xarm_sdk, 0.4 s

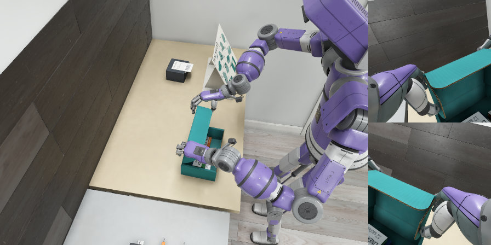R 507 -50 171, 32 32 -89, 94 2 34, 50, tips 17 15 124, 21 80 125, 4 80 125, -13 80 122. L 521 174 173, 28 -36 -89, -93 14 -34, 50, tips 17 -15 124, 21 -79 125, 4 -79 125, -13 -80 122. Base. Camera 443 848 1147, 10 -64 -76, -99 -17 1
right.set_servo_cartesian([506.7, -49.6, 171.3, 159.1, -16.9, 97.8])
right.set_gripper_position(443)
right.move_thumb(17.1, 14.9, 124.4)
right.move_index(21.1, 80.0, 125.5)
right.move_middle(3.6, 79.8, 125.0)
right.move_ring(-12.9, 80.1, 121.8)
left.set_servo_cartesian([521.3, 174.1, 173.4, -158.9, -17.0, -105.0])
left.set_gripper_position(438)
left.move_thumb(17.4, -14.9, 124.4)
left.move_index(20.7, -79.3, 125.2)
left.move_middle(4.3, -79.4, 125.2)
left.move_ring(-12.9, -80.3, 121.9)
base.move(0.0, 0.0, 0.0)

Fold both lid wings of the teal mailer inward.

right.set_servo_cartesian([477.2, -47.9, 131.8, 159.1, -16.9, 97.8])
right.set_gripper_position(452)
right.move_thumb(17.1, 13.9, 124.4)
right.move_index(21.1, 79.8, 125.5)
right.move_middle(3.7, 79.3, 124.9)
right.move_ring(-12.8, 80.2, 121.9)
left.set_servo_cartesian([492.0, 175.9, 134.6, -158.8, -17.0, -105.0])
left.set_gripper_position(446)
left.move_thumb(16.2, -13.9, 124.4)
left.move_index(20.6, -79.5, 125.2)
left.move_ring(-12.8, -80.4, 122.0)
base.move(-0.1, 0.0, 0.0)
